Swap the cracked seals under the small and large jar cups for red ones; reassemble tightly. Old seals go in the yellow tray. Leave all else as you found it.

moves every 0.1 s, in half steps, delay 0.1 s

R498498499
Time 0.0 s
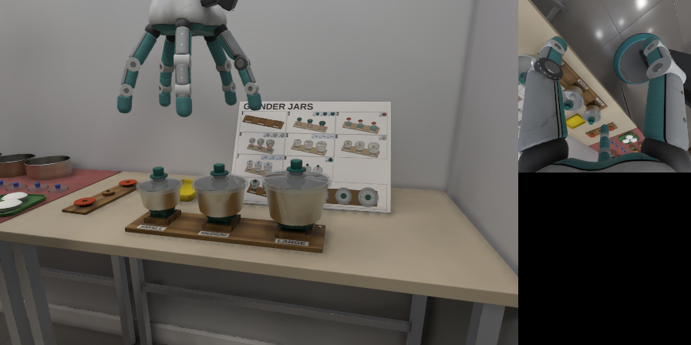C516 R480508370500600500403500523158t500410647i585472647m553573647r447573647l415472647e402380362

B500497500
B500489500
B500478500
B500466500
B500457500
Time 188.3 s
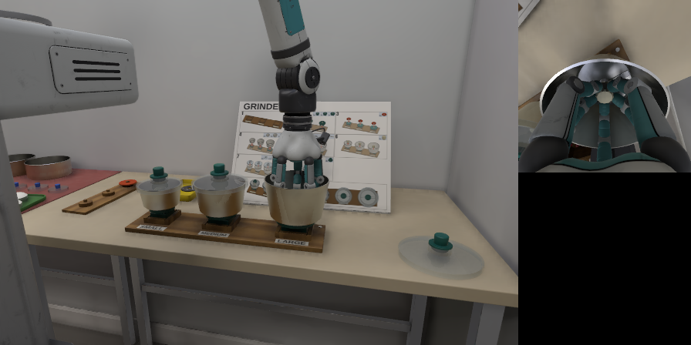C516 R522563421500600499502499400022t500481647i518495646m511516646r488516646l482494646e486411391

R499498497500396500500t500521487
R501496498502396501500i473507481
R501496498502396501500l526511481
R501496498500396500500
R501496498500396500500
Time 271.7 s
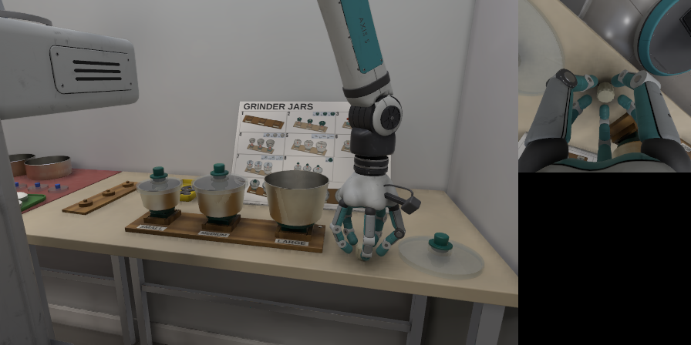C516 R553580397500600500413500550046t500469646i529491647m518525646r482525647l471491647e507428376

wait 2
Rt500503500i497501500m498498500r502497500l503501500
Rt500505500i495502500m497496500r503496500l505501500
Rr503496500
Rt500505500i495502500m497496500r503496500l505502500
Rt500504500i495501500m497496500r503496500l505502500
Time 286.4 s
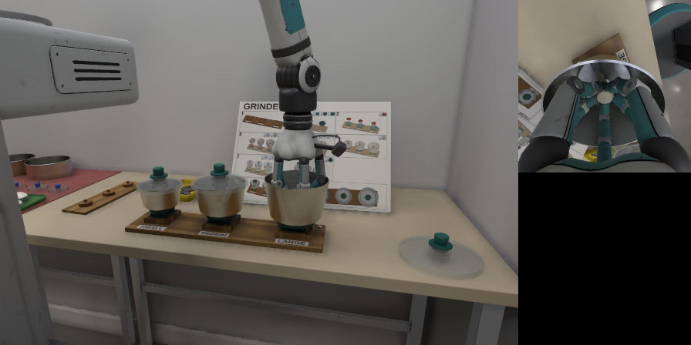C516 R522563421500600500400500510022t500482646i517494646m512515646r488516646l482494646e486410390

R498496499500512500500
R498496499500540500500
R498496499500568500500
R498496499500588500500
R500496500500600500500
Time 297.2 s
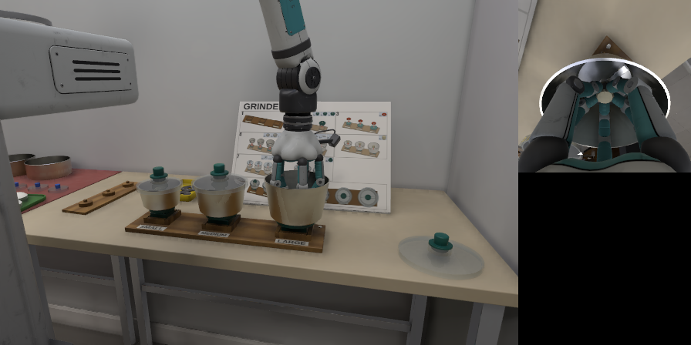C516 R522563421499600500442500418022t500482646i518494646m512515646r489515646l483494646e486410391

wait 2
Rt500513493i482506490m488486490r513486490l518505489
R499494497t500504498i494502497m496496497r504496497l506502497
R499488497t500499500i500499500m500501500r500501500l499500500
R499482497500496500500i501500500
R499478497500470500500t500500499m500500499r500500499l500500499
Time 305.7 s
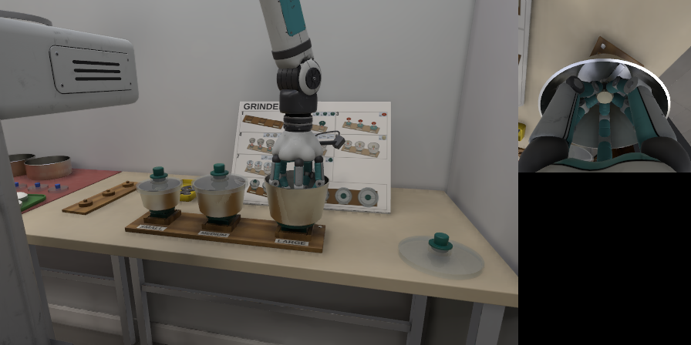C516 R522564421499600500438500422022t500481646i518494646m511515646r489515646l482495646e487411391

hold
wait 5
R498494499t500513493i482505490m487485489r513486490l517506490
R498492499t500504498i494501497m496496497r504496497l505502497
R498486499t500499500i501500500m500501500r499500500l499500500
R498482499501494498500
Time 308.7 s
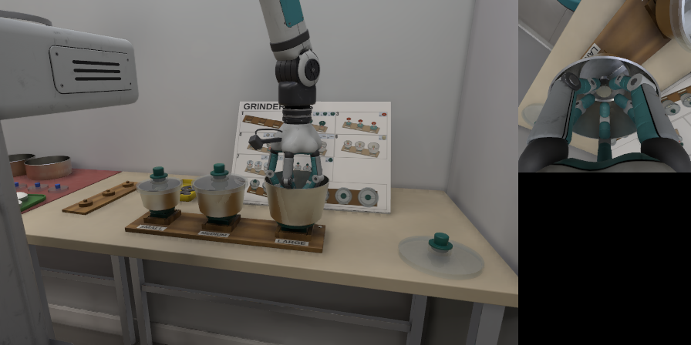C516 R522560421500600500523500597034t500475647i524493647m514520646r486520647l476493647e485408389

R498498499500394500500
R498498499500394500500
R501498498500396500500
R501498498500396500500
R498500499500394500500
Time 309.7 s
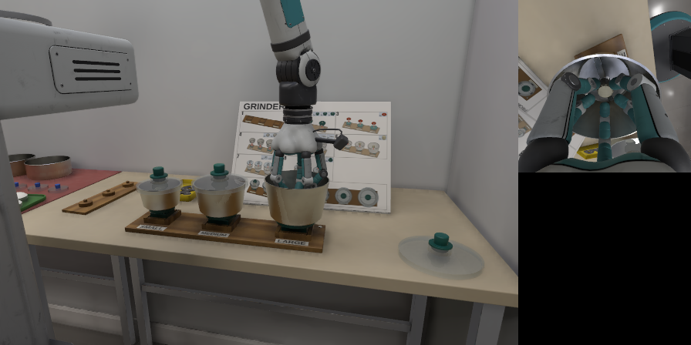C516 R522560421499600500401499484034t500475647i524493647m514520646r486520647l476493647e485408389

R498502499501442498500
R498508499501476498500
R497512496
R499512497500500500500
hold
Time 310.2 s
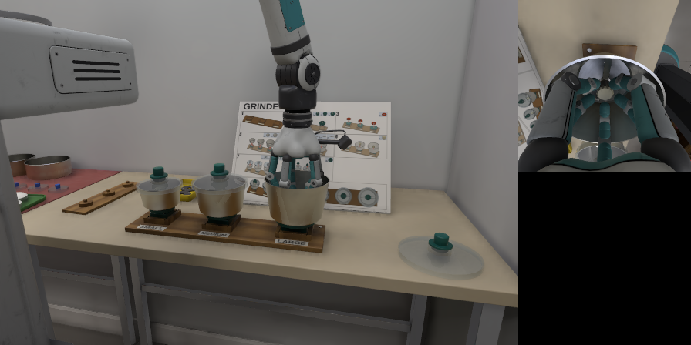C516 R522562421500600500409500459034t500475647i524493647m514520646r486520647l476493647e486410390

R498502499
hold
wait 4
R499500497
hold
hold
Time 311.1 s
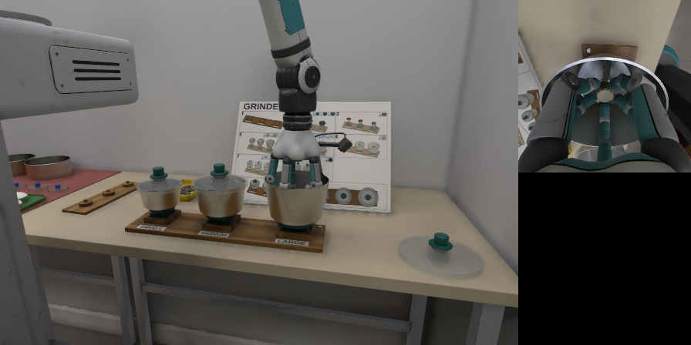C516 R522563421500600500409500459034t500475647i524493647m514520646r486520647l476493647e486410391

Ri499500500l501500500
R498500499t500504500i496501500m498497500r502497500l504501500
Rt500505500i495501500r503496500l505502500
R500500500t500505500i495502500m497496500l505502500
R500498500500504500500t500505500i495502500m497496500r503496500l505502500
R498498499500530500500t500505500i499500500m499498500r501498500l506502500
R498500499500558500500t500505497i492502496m496494496r504493496l508502496
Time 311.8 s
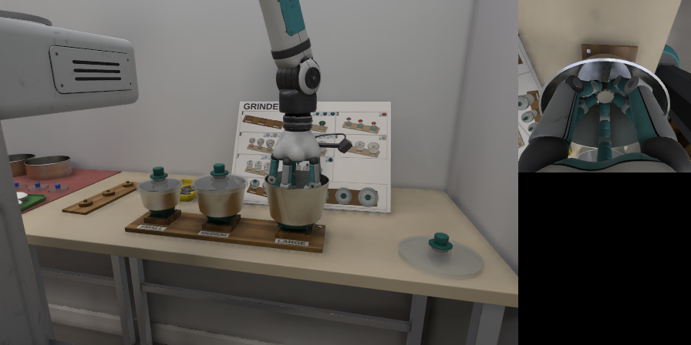C516 R522563421500600500407500462025t500480647i520494648m512517647r488517647l481494648e486410391

R498500499500582500500t500515491i478507486m487482487r513482487l521506486
R499500497500598500500t500523483i466511474m479473475r519472475l532509474
R499498497500602500500t500525482i464512471m478471473r520471473l534510472
R497498498500604500500t500524483r520472474
R497496498500604500500t500524484i465511473m478472474r520473475
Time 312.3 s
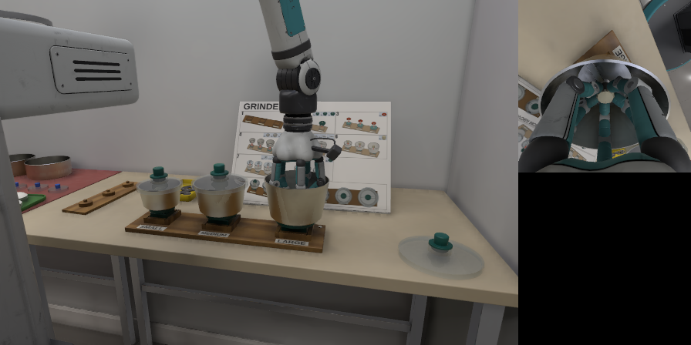C516 R522564421500600500410500544021t500482645i518495646m512515646r489515645l484495646e487411391

R497496498500604500500l533510474
R498496499500604500500
R498496499500604500500
R497496501500604500500
R497496501500604500500
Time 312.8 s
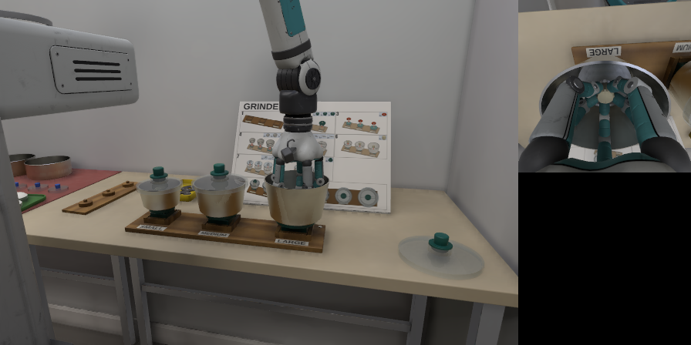C516 R522564421500600500486500599021t500482645i518495646m512515646r489514645l484495646e487411391

R497496501501604498500
R497496501501604498500
R497496501500604500500m478473474r521474475l533510473
R499496502500604500500
R499496502500604500500
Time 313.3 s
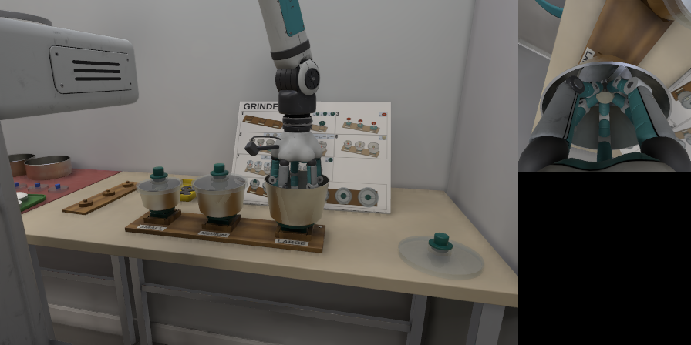C516 R522564421500600500575500566021t500482645i518495646m512515646r489515645l484495646e486411391

R499496502500604500500
R499496502500604500500
R499496502501604498500
R499496502501600498500
R500496500500588500500
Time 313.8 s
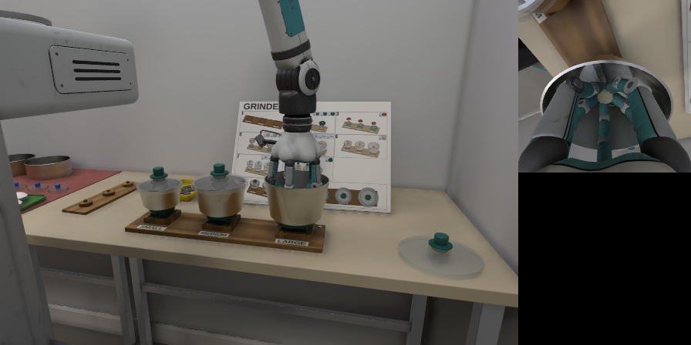C516 R522564421500600499597500475021t500482645i518495646m511515646r489515645l484495646e486411391

R502496501500576500500i465510473r522474475
R502496501501564498500
R500496500501558498500
R502496501500556500500
R502496501500554500500
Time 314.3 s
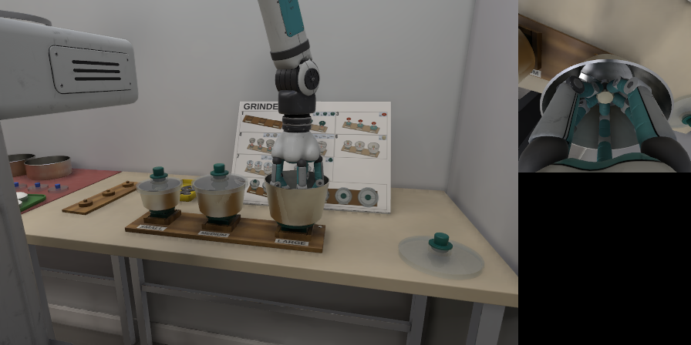C516 R522564421500600500561500421021t500482645i518494646m512515646r489515645l484495646e486411391

R500496500500554500500t500521486i468510476m479475477r520477479l531508477
R500496500501556498500t500524484i465511472m477473473r522474475l533509473
R501496498501556498500
R501496498500554500500t500521487i468510476m479475477r520477479l531508477
R501496498500556500500t501524484i465511472m477473473r522474475l533508473
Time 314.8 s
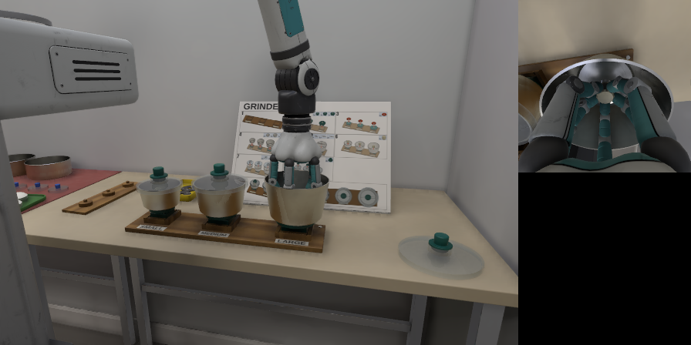C516 R522564421500600500514500401021t500482645i518494646m512515646r490515645l484496646e486411391

R501496498500552500500
R501496498500530500500m475474473r520473475l534506473
Rt501524484i466514472r518472476l534503474
Rt501524484i467516472m472476473r517471476l534502474
hold
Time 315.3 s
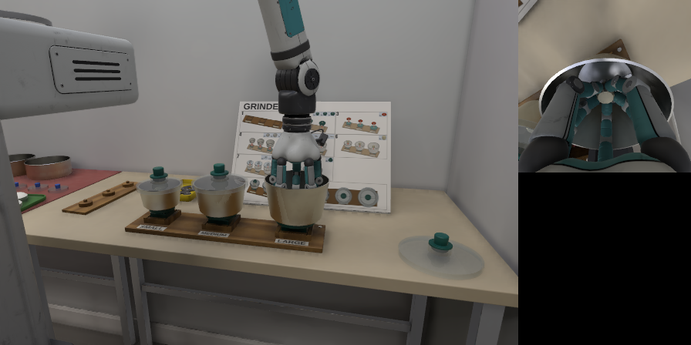C516 R522564422500600499485499401021t500482645i517491646m515513646r493517645l483498645e486411391

R501496498500504500500t501524484i467517472m472477473r516471476l535501474
R501496498500518500500
R501496498502530501500
R501496498502534501500t501524484i467517472m471477473l535500474
R501496498500530500500
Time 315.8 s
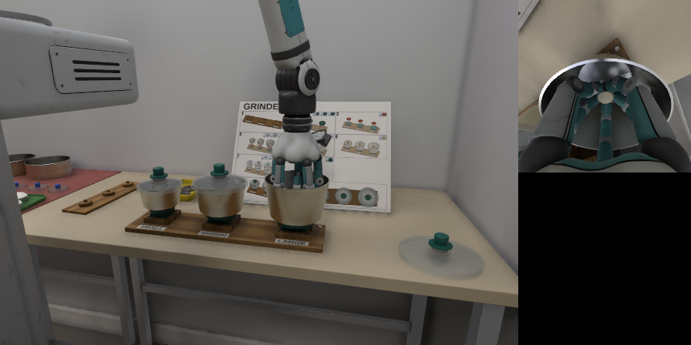C516 R522564422499600500471500404021t500482645i517492646m514514646r492516645l483497646e487411391

R501496498500518500500
Rt501524484i468518472m470478473r516470476l535499474
hold
Rt501524484i468519472r515470476l536498474
Rt501517490i475513482m478482482r512478485l527500482
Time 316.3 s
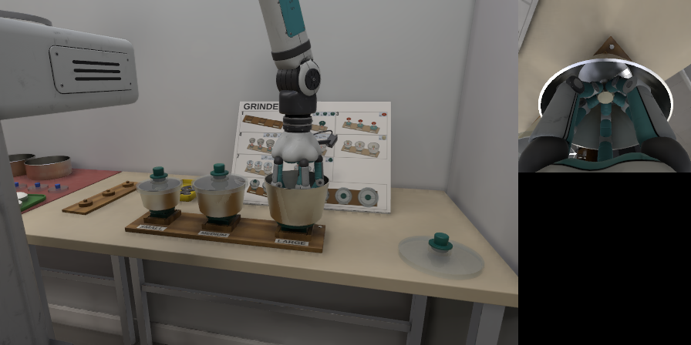C516 R522564422499600500461500408021t500482645i517493646m513514646r491516645l483497646e487411391

R501496498500498500500t500505497i492504496m493494496r504493496l509500496
R501494498500494500500t500499500i500499500m501499500r501501500l500501500
Rm501500500l500501500
R499494497i500500499r501501499l500500499
R499492497t500500499i500500499m500500499r501500499l500500499
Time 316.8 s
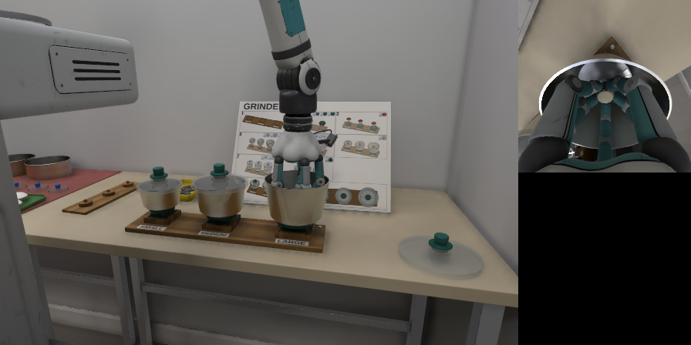C516 R522564422499600500463500407026t500480646i519492647m515516647r490518646l481496647e487411391

R499490497t500499499i501499499m501501499r500501499l499499499
R498486499t500499499
R498482499t500499500l500500499
R498476499i501500500
R497468496i502501500m499501500r499500500l498499500
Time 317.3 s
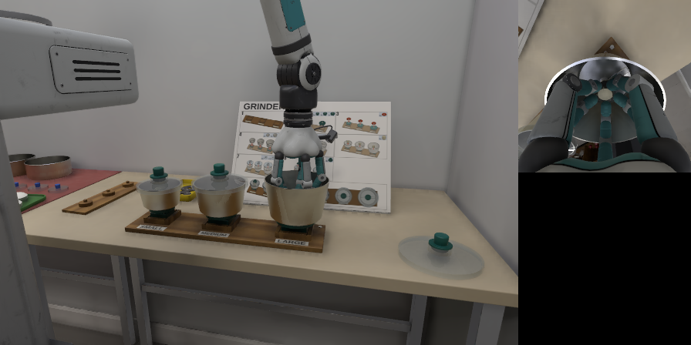C516 R522560422499600500463500407028t500479645i520491646m515517646r489519646l480496646e485408389

R497458496t500499501i502501501m499502501r498500501l498498501
R498452499t500498501r497500501l498497501
R498458499
R498468499
R499482497
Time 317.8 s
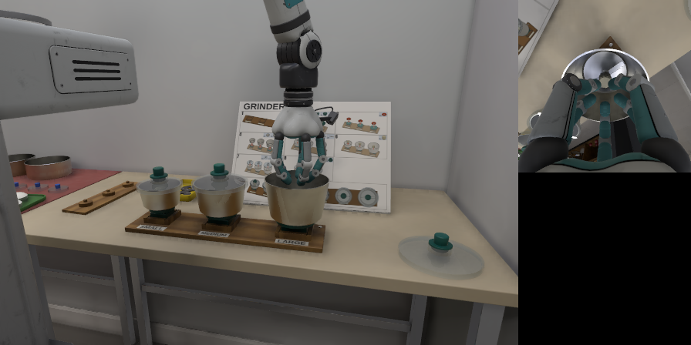C516 R522550421499600500463500407031t500477646i522492647m515519647r487519646l478493646e480401386

Rm499501500
hold
hold
R499480497t500498500i502500500m501502500r498502500l498499500
R504460497t500494500i505499500m504504500r496505500l494498500
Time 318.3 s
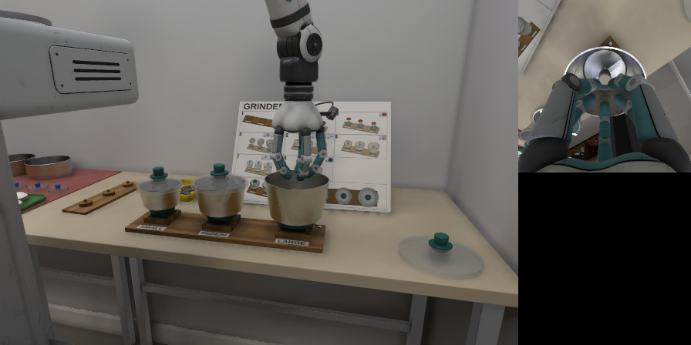C516 R522547421499600500463500407032t500476646i523492647m514520647r486519646l478493647e480400385

R518442492t500491500i509498500m505507500r494508500l491497500
R534438485t500491500i509497500m506507500r494508500l491497500
R557464477
R575498469t500497500
R586524466
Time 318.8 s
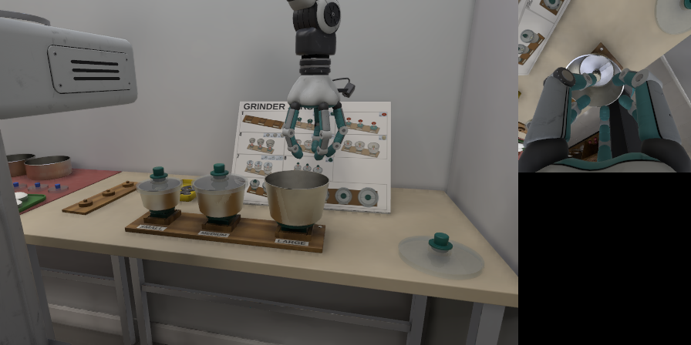C516 R534537417499600500463500407053t500466646i532489647m520527647r480528646l468489646e481397379

R591536464i501500500
R590540463
R590540463
R591540461
R591540461
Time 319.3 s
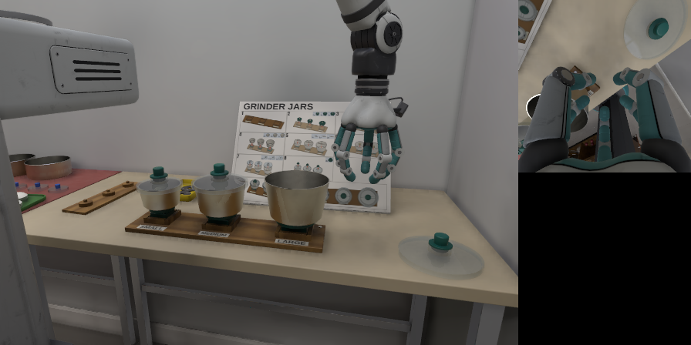C516 R560548408498600500463499407054t500465646i533489647m521528647r479528646l467489646e497412376

R590540463
R589540465
R586538466
R580534467
R560526474
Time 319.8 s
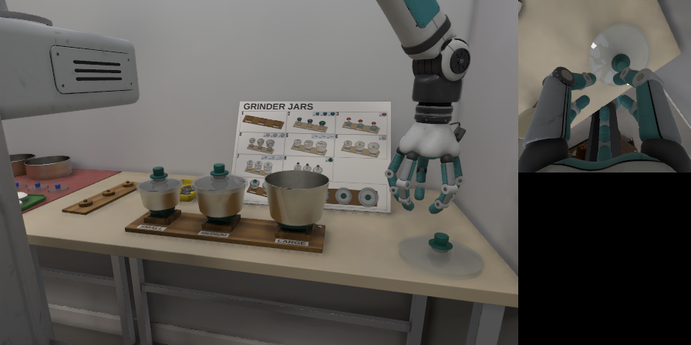C516 R584560399498600500463499407054t500465646i533489647m521528647r479528646l467489646e510433372

R538516482
R517506491
hold
hold
hold
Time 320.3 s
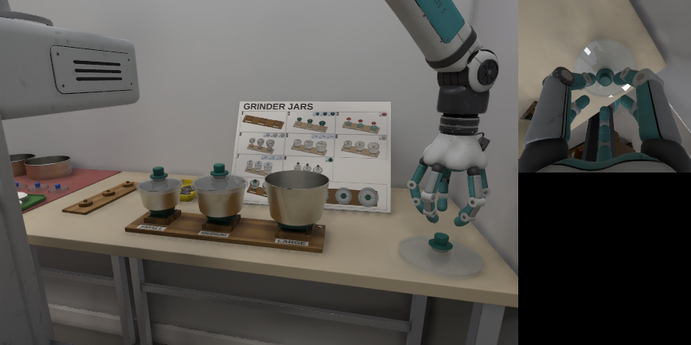C516 R590562396499600500463500407054t500465646i533489647m521528647r479528646l467489646e513439371

R498498499
R498500499501500498500
R498514499
R499530497499500497500
R499546497
R498554499
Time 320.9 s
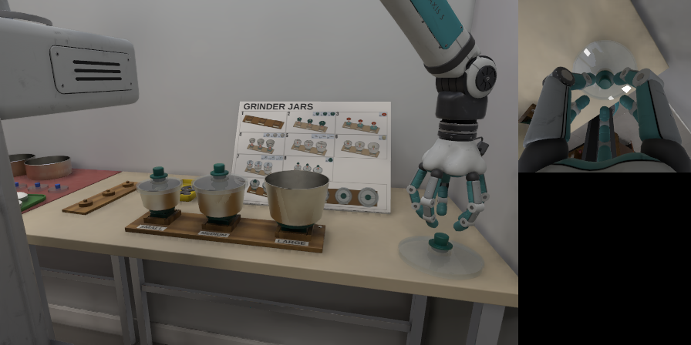C516 R590567396500600500463500407054t500465646i533489647m521528647r479528646l467489646e514443371

R498550499
R498538499
R498528499
R498518499
R497510498
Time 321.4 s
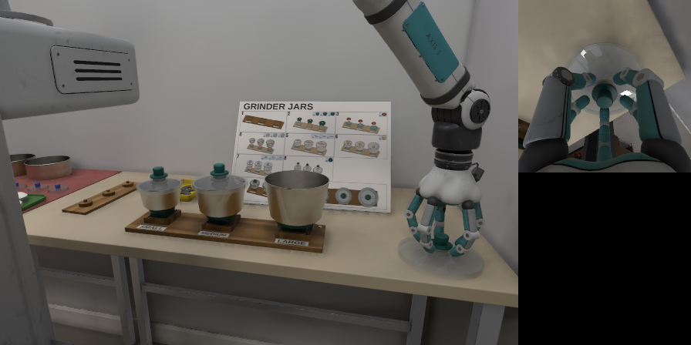C516 R590579396500600500463500407054t500465646i533489647m521528647r479528646l467489646e515452372

hold
hold
Rt500501500i498501500m499499500r501499500l501500500
Rt500505500i495502500m497496500r503496500l504501500
hold
Rt500505500i495501500m497496500r503496500l504502500
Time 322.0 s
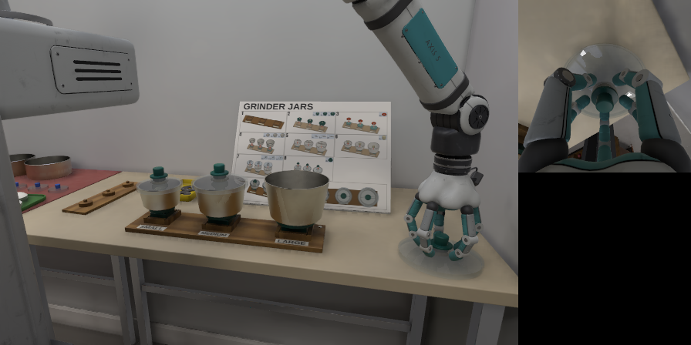C516 R590580396501600500463500407047t500469647i530491647m519525647r481526646l470490647e515452372

Rt500505500i495501500m497496500r503496500l504502500
Rt500505500i495501500m497496500r503496500l504502500
Rt500505500i495502500m497496500r503496500l505501500
Rt500499500i494502500m499500500r501498500l505501500
Rt500505498i493502497m495494497r504494497l507502497
Rt500515492i479507488m487482488r513483489l520506489
